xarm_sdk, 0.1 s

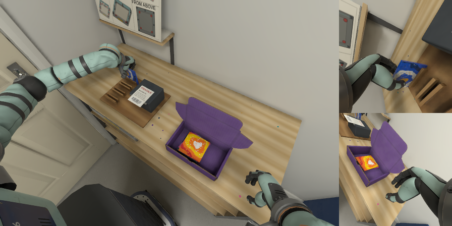R 447 -229 178, -7 12 -99, 88 48 0, 26, tips 13 20 105, 18 59 105, 3 58 105. L 569 466 90, -5 34 -94, -99 -13 0, 27, tips 13 -19 105, 17 -59 105, 3 -58 106. Base. Camera 281 -133 646, 36 40 -84, 68 -73 -6
right.set_servo_cartesian([447.1, -228.8, 178.0, -180.0, -8.0, 118.5])
right.set_gripper_position(277)
right.move_thumb(12.6, 19.7, 104.7)
right.move_index(18.0, 58.8, 105.3)
right.move_middle(3.1, 58.2, 105.1)
left.set_servo_cartesian([568.5, 465.7, 89.7, 179.8, 20.3, -82.8])
left.set_gripper_position(283)
left.move_thumb(13.1, -18.9, 104.5)
left.move_index(17.5, -59.1, 105.1)
left.move_middle(3.5, -57.5, 105.5)
base.move(0.0, 0.0, 0.0)

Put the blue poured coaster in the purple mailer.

right.move_thumb(12.7, 19.7, 104.7)
right.move_index(18.3, 58.9, 105.3)
right.move_middle(3.1, 58.1, 105.6)
left.set_servo_cartesian([568.7, 466.2, 86.9, 179.8, 20.3, -82.7])
left.set_gripper_position(201)
left.move_thumb(13.1, -22.8, 104.5)
left.move_index(17.5, -55.1, 105.1)
left.move_middle(3.4, -51.5, 105.5)
base.move(0.0, -0.1, 0.0)
